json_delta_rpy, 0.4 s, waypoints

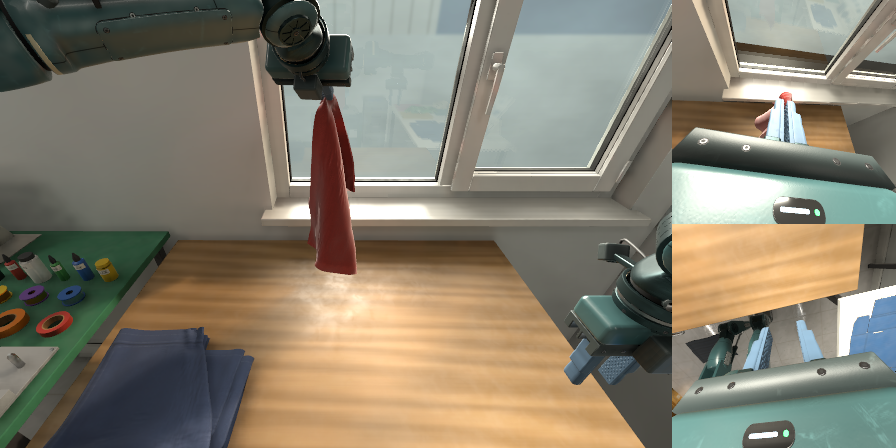R 319 -331 1042, -1 -1 -100, 0 -100 1, 36. L 650 20 1318, 83 -17 -54, -19 -98 1, 3. Base. Head 0 34. Camera 117 1 1411, 82 0 -57, 0 -100 0

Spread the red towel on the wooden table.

{"right": {"position": {"x": 0.6, "y": -0.3, "z": -0.7}}, "left": {"position": {"x": 0.6, "y": -0.6, "z": -0.3}, "rotation": {"roll": 0.1, "pitch": 0.0, "yaw": -0.1}, "grip": 0.00}, "base": {"forward": -0.1, "left": -64.6, "turn_left": 0.1}}
